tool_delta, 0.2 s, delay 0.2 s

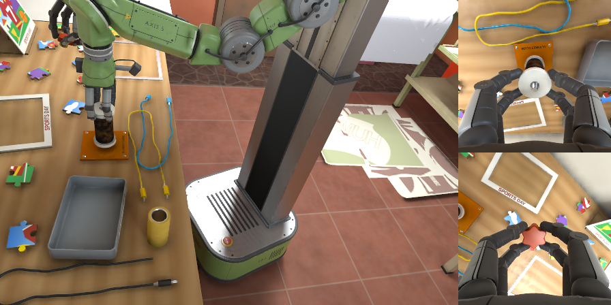R -349 512 894, -35 93 -15, -77 -19 61, 19, tips 19 -18 145, 18 16 145, -18 15 144, -18 -16 145. L -209 579 700, 0 100 0, 11 0 -99, 38, tips 19 28 146, 18 -27 146, -18 -27 146, -18 26 146. Base. Camera 706, 13 68 72, 98 -18 0

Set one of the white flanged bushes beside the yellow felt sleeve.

R500500500500500500485t499512495i500482492m500484493r500517492 L500501467500500500485t500485495i500525491m500525491r500474491 B500500500
